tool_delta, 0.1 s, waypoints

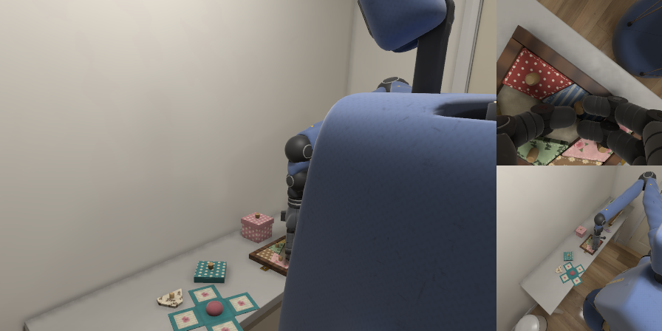R 162 556 1001, 0 100 0, -18 0 -98, 3, tips 0 -15 159, 15 13 161, -15 8 160. Base. Camera 578, 0 24 97, 100 -2 0

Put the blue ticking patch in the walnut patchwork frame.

R500500500500500500501t500499500i500501500m500500500 B500500500
